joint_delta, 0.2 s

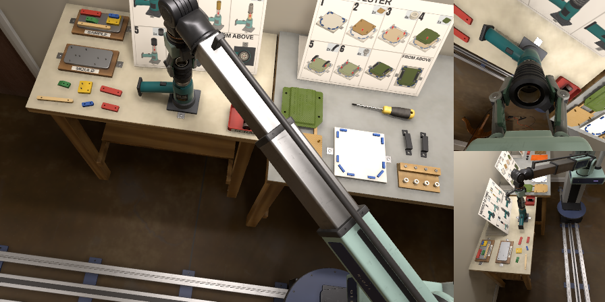R joints 43 105 230 230 0 -104 -168, 703 -609 987, 1 -1 -100, -82 -58 0, 57. Torso joints 493. Base. Camera 566 11 1860, -2 -40 -92, -99 -12 7

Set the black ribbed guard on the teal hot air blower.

R500487497497500514500491 B500500500
